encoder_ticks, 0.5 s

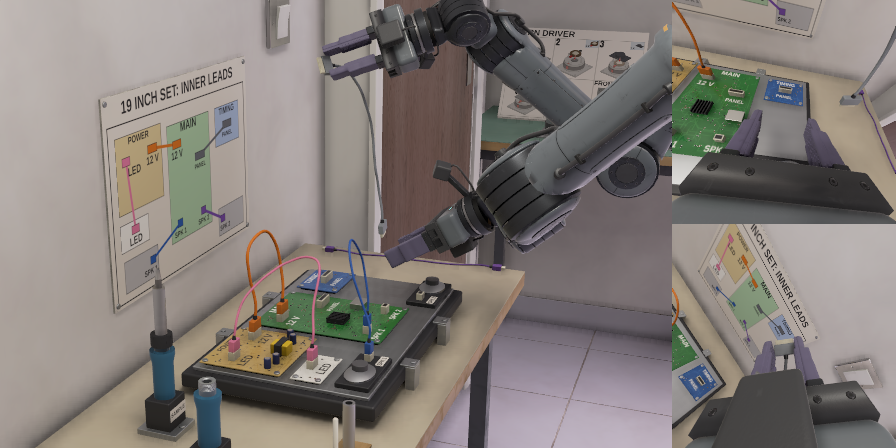R joints 18 9 -4 120 -33 -61 -29, 619 -166 409, 92 22 -33, 39 -36 85, 29. L joints 47 -4 -105 73 39 -73 -116, 504 -154 115, 85 -7 -53, -9 -100 -1, 60. Torso joints 469. Base. Camera 169 1344 645, 27 -91 -30, -96 -28 0
2250,2148,2008,3417,1673,1351,1716,29,2580,2000,848,2882,2491,1223,732,60,469,0,0,2048

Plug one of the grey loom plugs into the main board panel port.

2305,2206,1780,3389,1973,1327,1631,0,2580,2000,848,2882,2490,1223,732,60,469,0,0,2048
